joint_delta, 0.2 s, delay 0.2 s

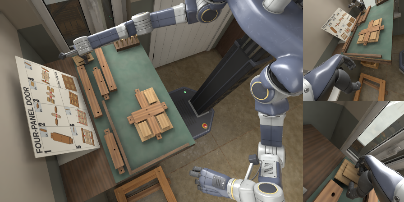R joints 24 68 -58 32 15 -85 88, 657 -414 30, 0 0 -100, 14 -99 0, 30, tips 15 16 107, 16 79 107, 6 44 74, -10 41 66, -21 39 59. L joints 85 51 -51 100 80 -102 -45, 387 387 143, 0 0 -100, -71 71 0, 46, tips 15 -16 124, 24 -77 125, 6 -77 125, -10 -40 66, -22 -39 60. Torso joints 541. Base. Camera 609 259 825, -23 -32 -92, -90 42 8

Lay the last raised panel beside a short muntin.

R499499500498501501500491t501505499i501493500m500500500r500500500l500500500 L499500500500500500500501t500500500i500500500m500500500r500500500l500500500 B500500500
